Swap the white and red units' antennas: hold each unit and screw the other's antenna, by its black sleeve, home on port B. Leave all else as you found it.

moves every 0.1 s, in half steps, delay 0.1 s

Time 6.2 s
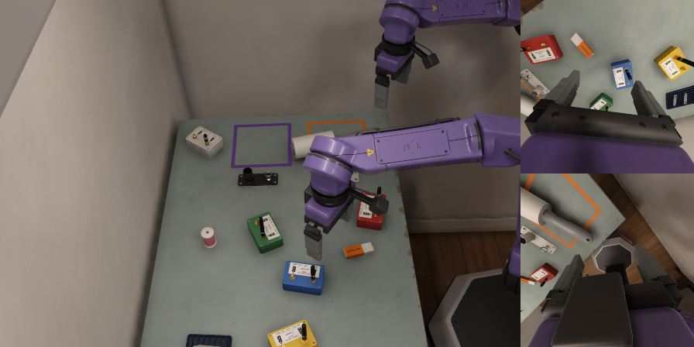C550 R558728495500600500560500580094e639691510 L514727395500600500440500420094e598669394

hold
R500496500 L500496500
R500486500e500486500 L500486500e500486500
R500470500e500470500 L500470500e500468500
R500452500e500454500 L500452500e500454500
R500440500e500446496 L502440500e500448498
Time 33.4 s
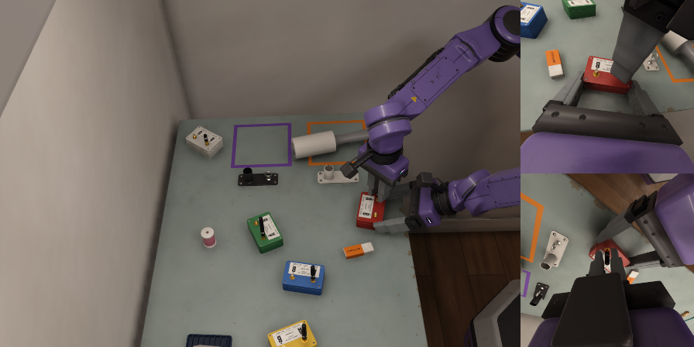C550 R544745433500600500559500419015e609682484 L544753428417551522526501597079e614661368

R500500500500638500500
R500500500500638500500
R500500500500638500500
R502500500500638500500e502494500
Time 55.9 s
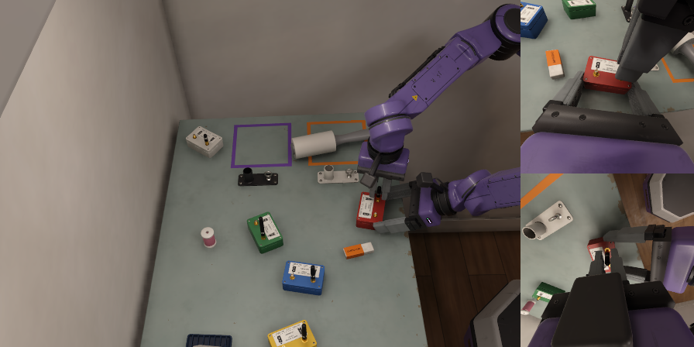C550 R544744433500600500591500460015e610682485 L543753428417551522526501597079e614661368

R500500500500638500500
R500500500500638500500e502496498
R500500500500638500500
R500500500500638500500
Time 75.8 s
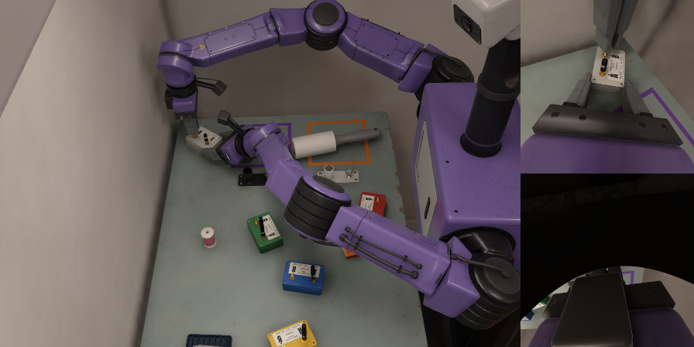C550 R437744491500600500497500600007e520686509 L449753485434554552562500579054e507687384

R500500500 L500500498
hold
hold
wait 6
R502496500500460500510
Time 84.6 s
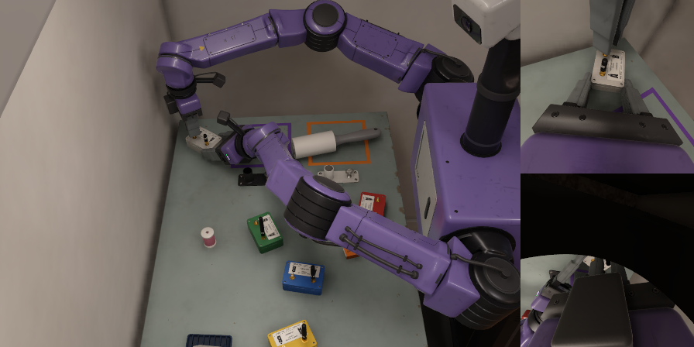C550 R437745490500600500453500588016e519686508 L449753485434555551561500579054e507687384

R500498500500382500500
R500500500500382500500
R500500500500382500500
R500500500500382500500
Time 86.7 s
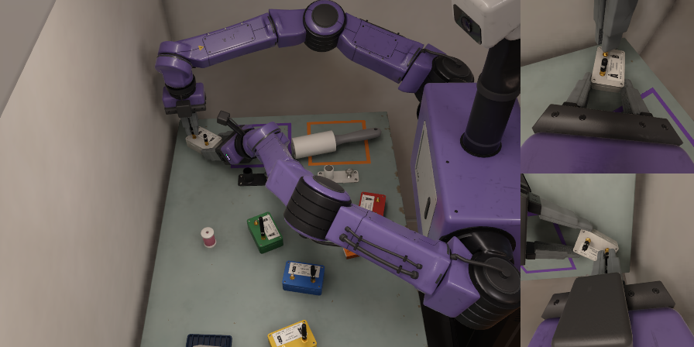C550 R437744490500600500400500503007e519686508 L449753485434555551561500579054e507687384

R502500500502618500500
R500500498500618500500
R500500498500618500500
R500500498500618498500
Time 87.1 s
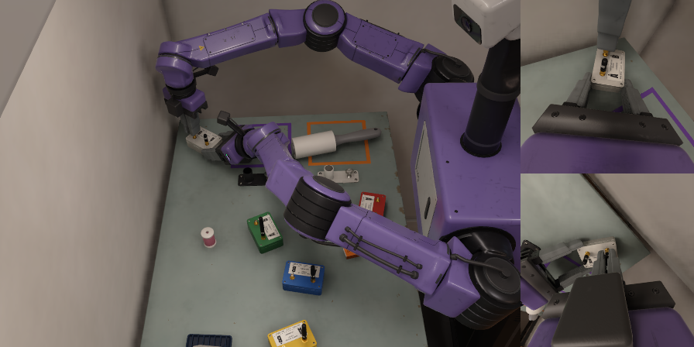C550 R437744490500600500426500568007e519686508 L449753485434555551561500579054e507687384

R502500500500618498500
R502500500500610500500
R502500500500578500500
hold
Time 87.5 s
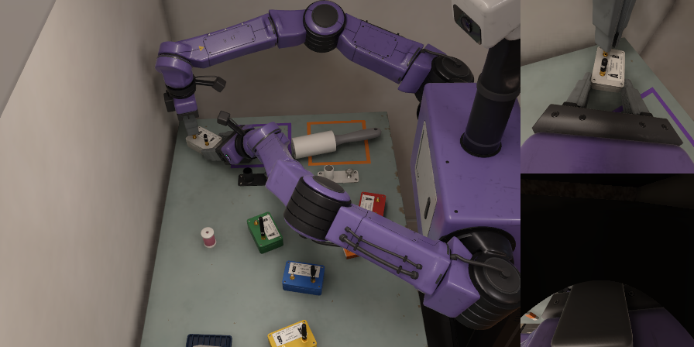C550 R437744490500600500486500599007e519687508 L449753485434555551561500579054e507687384

hold
hold
hold
R500500498500460500510
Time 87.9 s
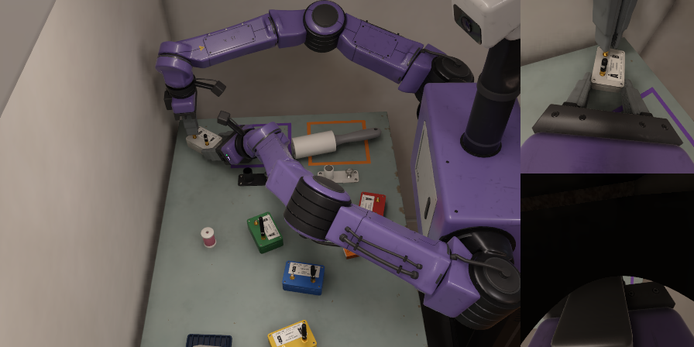C550 R437744491500600500496500600007e519687508 L449753485434555551561500579054e507687384

R500500498500422500509
R500500498500392500500
R500500500500384500500
R500498502500382500500
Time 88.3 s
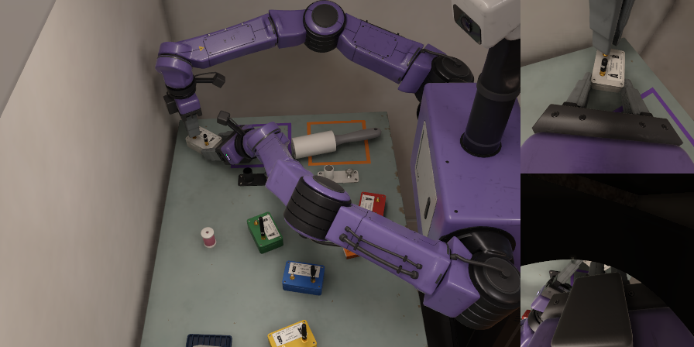C550 R437745490500600500453500588016e519687508 L449753485434555551561500579054e507687384

R500500500500382500500
R500498500500382500500
R502500500500382500500
R500498500500382500500
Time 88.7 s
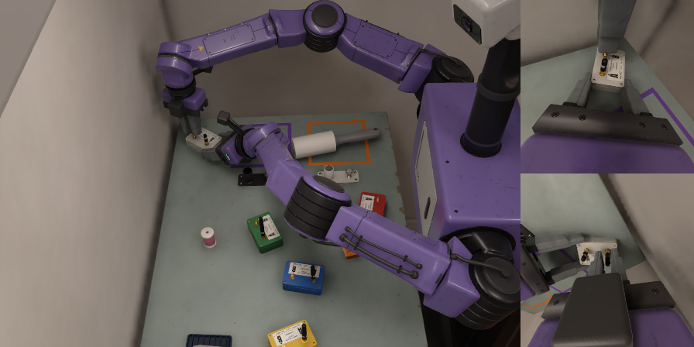C550 R437744490500600500407500536016e519686508 L449753485434555551561500579054e507687384

R500500500500384500500
R500500500500384500500
R500500500500390500500
R500500500500422500500
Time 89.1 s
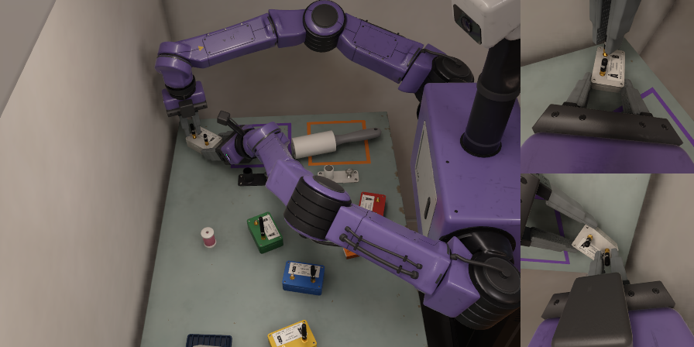C550 R437744490501600500406501467016e519686508 L449753485434555551561500579054e507687384

R500500500500460500500
hold
R500500500500498500484
hold
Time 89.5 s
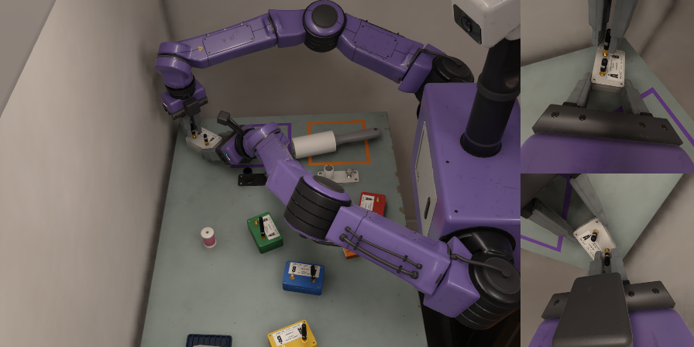C550 R437745490501600500418501443016e519686507 L449753485434555551561500579054e507687384

hold
hold
R500498500500506500500
R500498500500540500500
R500498500500578500500
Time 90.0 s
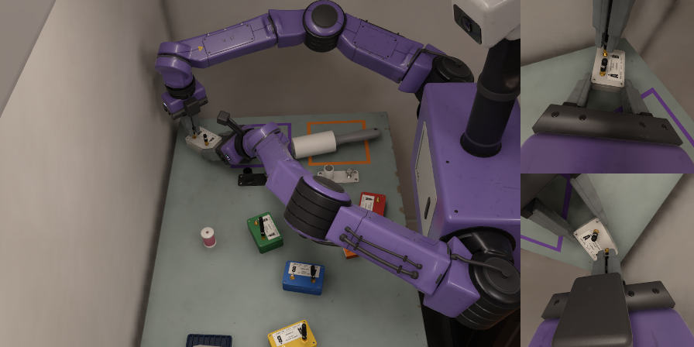C550 R437745490501600500417501444007e519686507 L449753485434555551561500579054e507687384

R502500500500606500500
R502500500500614500500
R502500500500616500500
R500500498500616500500
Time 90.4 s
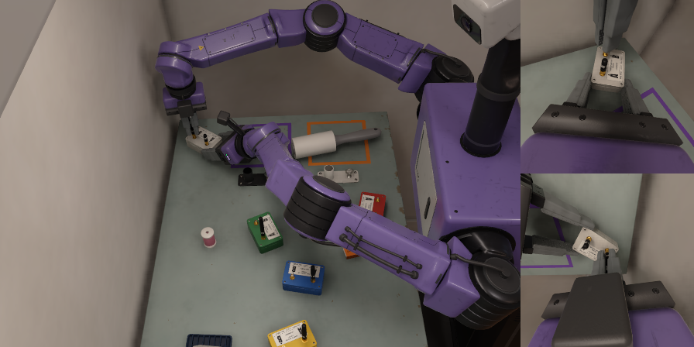C550 R437745491500600500400500494007e519686508 L449753485434555551561500579054e507687384

R500500498500618498500
R500500498500618498500
R500500498500618500500
R500500500500618500500e500494498
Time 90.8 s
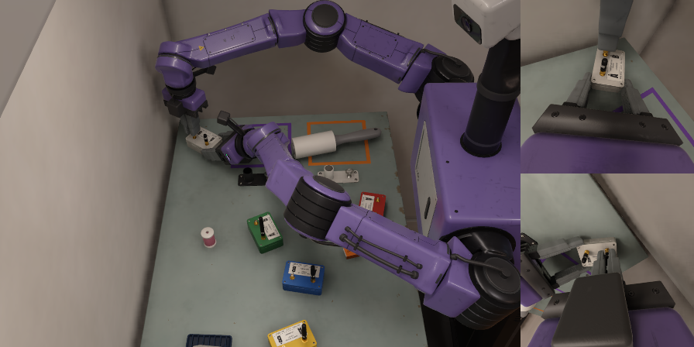C550 R437745490500600500421500561007e519687508 L449753485434555551561500579054e507687384

R502500500500618500500
R502500500500610498500
R500500500500578498500
hold
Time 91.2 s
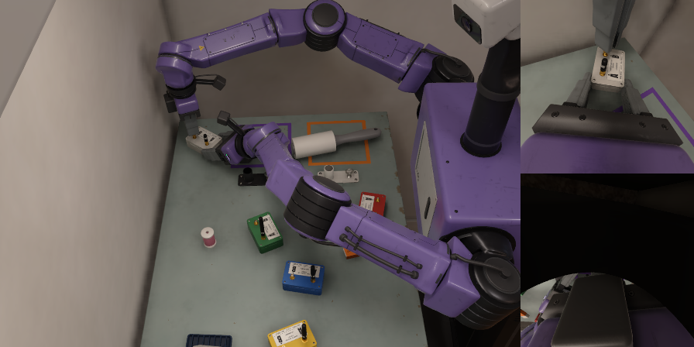C550 R437745490500600500479500598007e519686508 L449753485434555551561500579054e507687384

R500498498500512500500
hold
hold
R502498500500460500510
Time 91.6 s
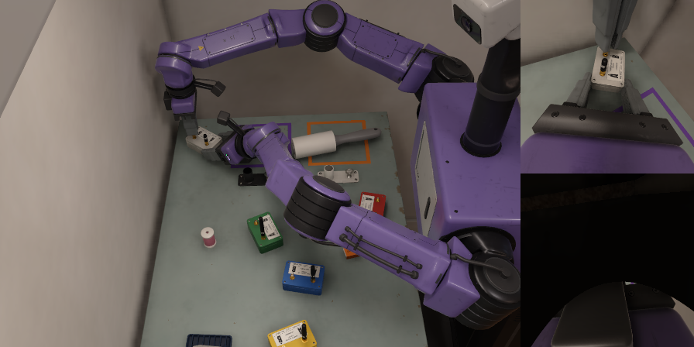C550 R437745490500600500496500600007e519686508 L449753485434555551561500579054e507687384

R502500500500420500508
R502500500500392500500
R500500500500384500500
R500498500500384500500
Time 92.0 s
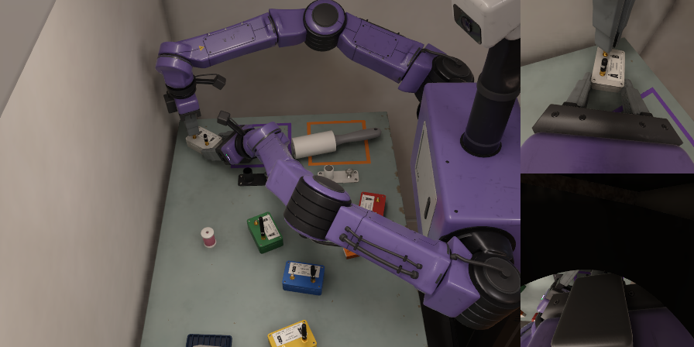C550 R437745490500600500461500592014e519686508 L449753485434555551561500579054e507687384

R500498500500382500500
R500498500500382500500
R500500500500382500500
R500500500500382500500
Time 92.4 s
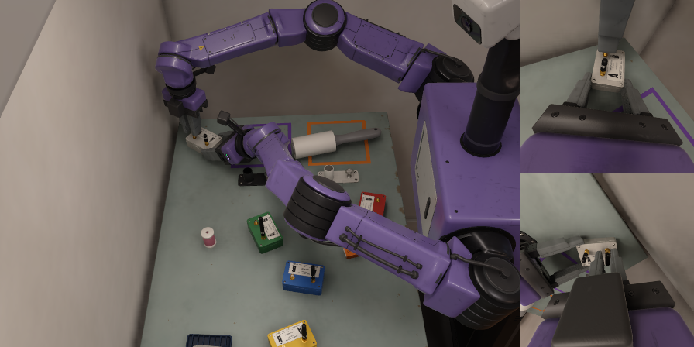C550 R437744491500600500410500544015e519686508 L449753485434555551561500579054e507687384

R500500500500382500500
R500500500500382500500
R500500500500390500500
R500498500500424500500
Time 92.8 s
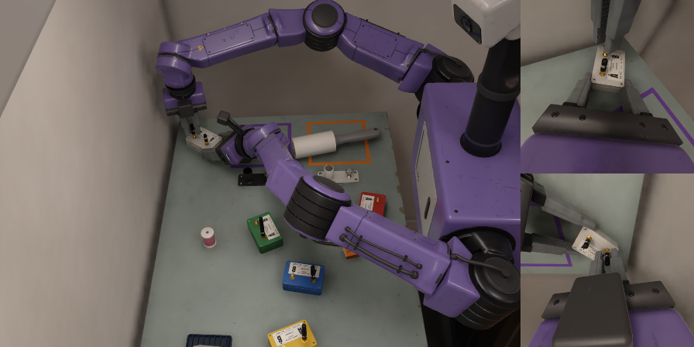C550 R437745491501600500403501474015e519685507 L449753485434555551561500579054e507687384

R500498500500460500500
hold
R500500500500498500484
hold
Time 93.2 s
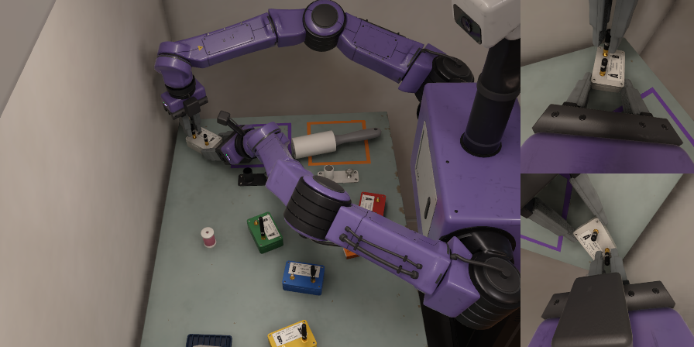C550 R437744491501600500418501443015e519685507 L449753485434555551561500579054e507687384

hold
hold
R502500500500506500500
R502500500500540500500
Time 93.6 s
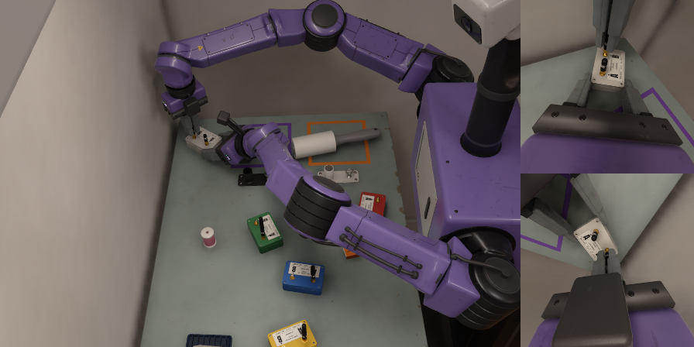C550 R437744491501600500417501444007e519685507 L449753485434555551561500579054e507687384

R500500500500578500500
R500500500500606500500
R500500500500614500500
R500500498500616500500
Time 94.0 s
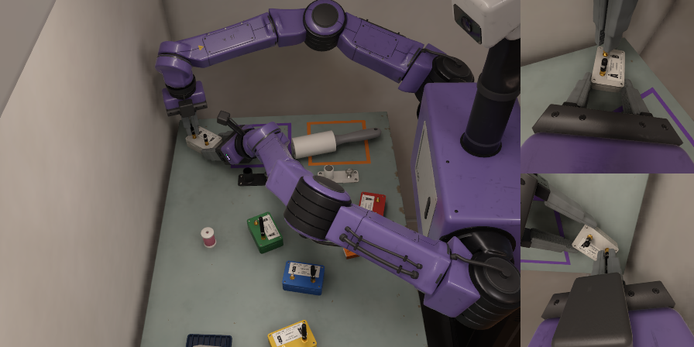C550 R437744491500600500401500486007e519685508 L449753485434555551561500579054e507687384

R500500498500616500500
R500500498500618498500
R500500500500618498500
R500500500500618500500
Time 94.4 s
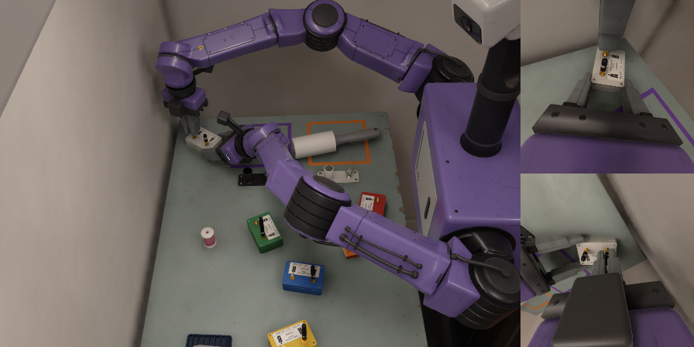C550 R437744491500600500416500554007e519686508 L449753485434555551561500579054e507687384

R502500500502618500500
R502500500500618500500
R500500500500610498500
R500500498500578500500
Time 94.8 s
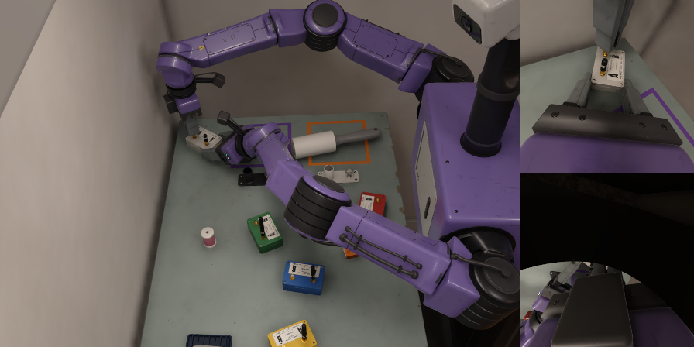C550 R437745491500600500471500596007e519686508 L449753485434555551561500579054e507687384

hold
R500500500500512500500
R500500500
hold
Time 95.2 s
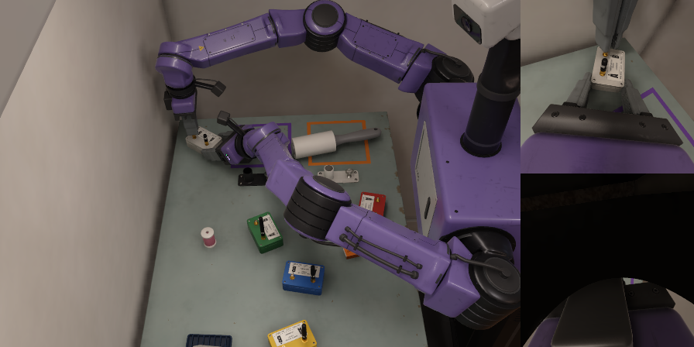C550 R437745491500600500496500600007e519686508 L449753485434555551561500579054e507687384

R500500500500494500510
R500500500500460500509
R500500500500422500500
R502500500500394500500
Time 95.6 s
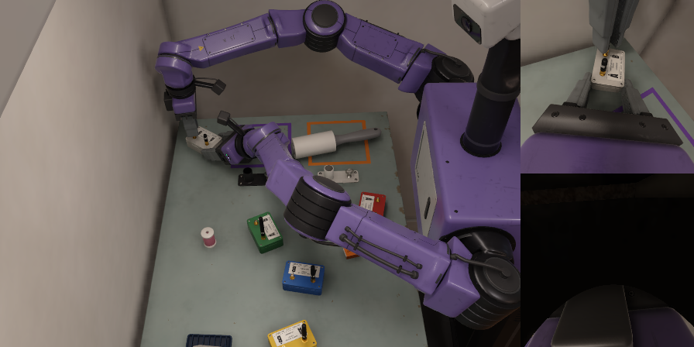C550 R437745491500600500484500599016e519686508 L449753485434554551561500579054e507687384

R502498500500386500500
R500500500500384500500
R500500500500382500500
R500500498500382500500
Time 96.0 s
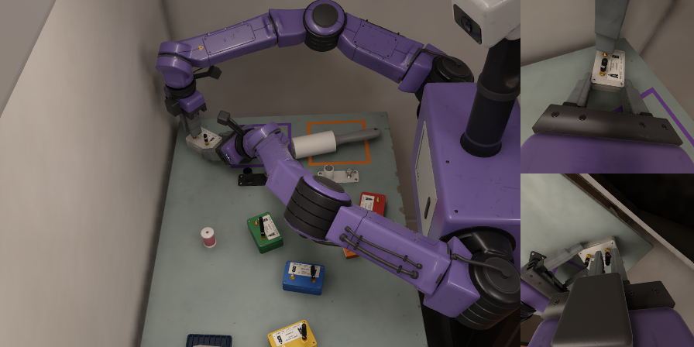C550 R437745491500600500425500566016e519686508 L449753485434555551561500579054e507687384

R500500500500382500500
R500498500500382500500
R500498500500382500500
R500498500498384500500
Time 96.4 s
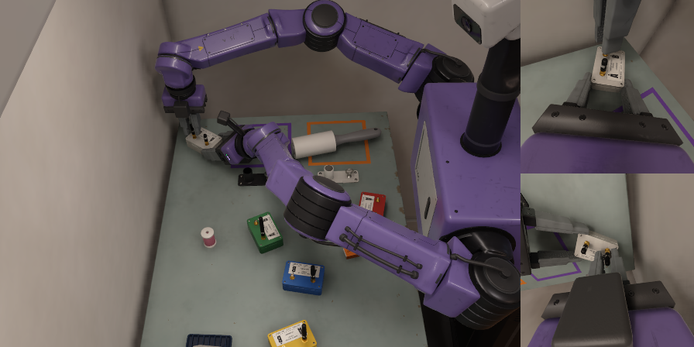C550 R437745491501600500400501501016e519686507 L449753485434555551561500579054e507687384

R500500500498390500500
R500500500500422500500
hold
hold
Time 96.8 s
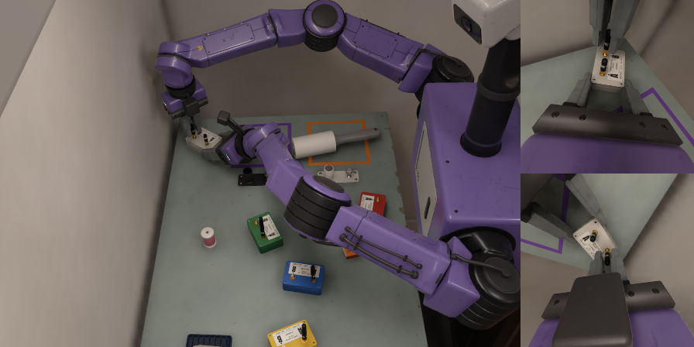C550 R437745491501600500416501445016e519686507 L449753485434555551561500579054e507687384

R500498500500498500484
hold
hold
hold
R502500500500508500500
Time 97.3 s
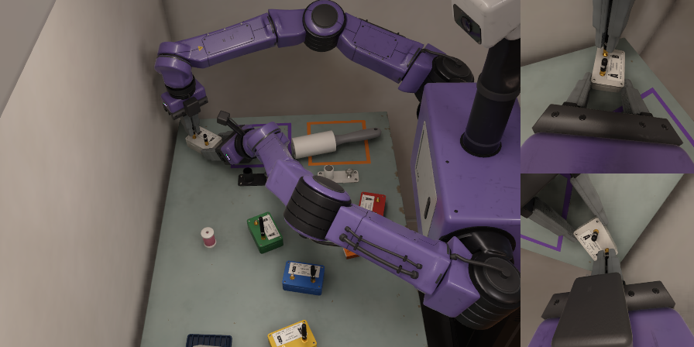C550 R437745491501600500418501443007e519686507 L449753485434555551561500579054e507687384

R502500500500540500500
R502500500500578500500
R500500500500604500500
R500500498500614500500
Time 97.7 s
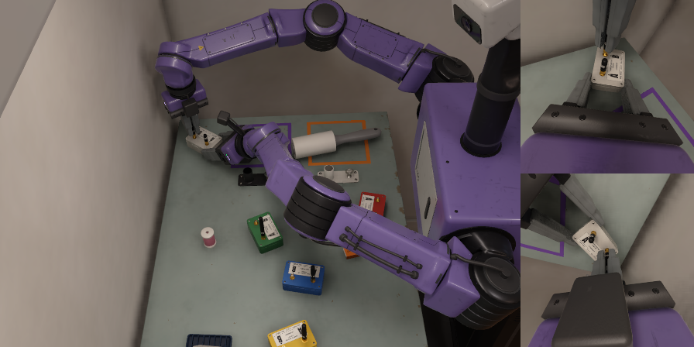C550 R437745491500600500408500461007e519686508 L449753485434555551561500579054e507687384

R500500498500616500500
R500500498500618500500
R500500500500618500500
R502500500500618498500
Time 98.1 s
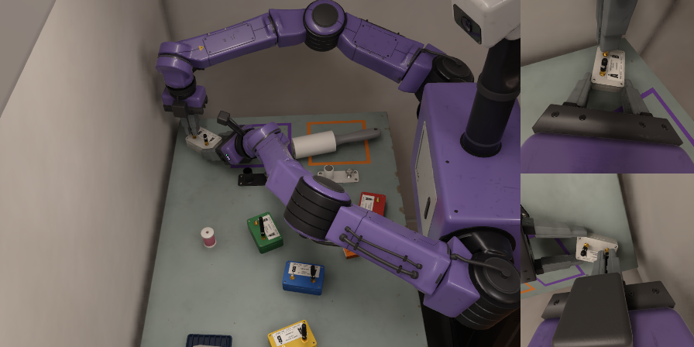C550 R437745490500600500404500529007e519686508 L449753485434555551561500579054e507687384

R502500500500618498500
R500500500500618500500
R500500500500616500500
R500500500500610500500
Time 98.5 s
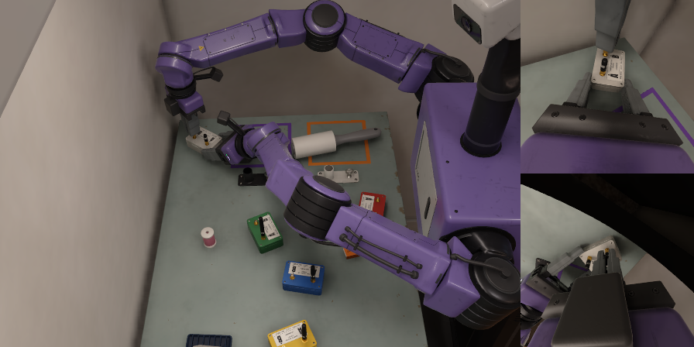C550 R437745491500600500447500585007e519686508 L449753485434555551561500579054e507687384

R500500500500578500500
hold
R500500498500512500500
hold
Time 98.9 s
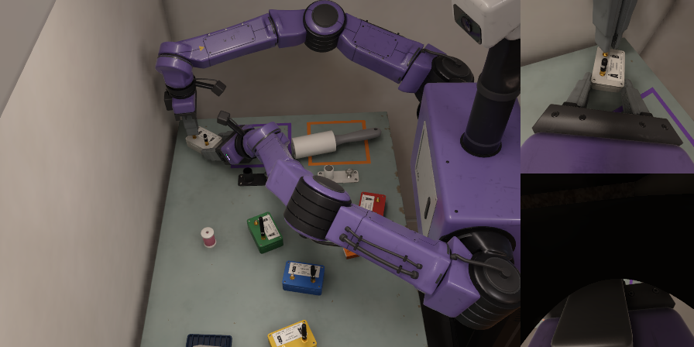C550 R437745491500600500495500600007e519687508 L449753485434555551561500579054e507687384

hold
hold
hold
R502500500500460500510
R500500500500422500508
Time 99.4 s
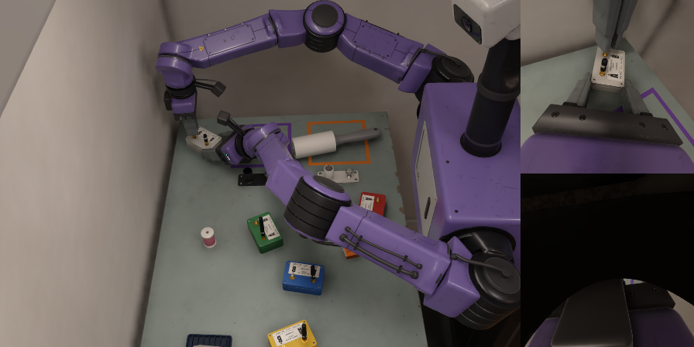C550 R437745490500600500496500600007e519687508 L449753485434555551561500579054e507687384

R500498500500392500500
R500498500500384500500
R500498500500382500500
R500500500500382500500
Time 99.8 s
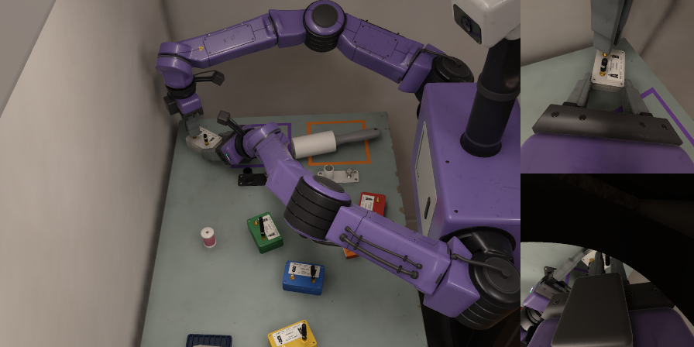C550 R437745490500600500445500584015e519686508 L449753485434555551561500579054e507687384

R500500500500382500500
R500500500500382500500
R500500500500384500500
R500500500500384500500
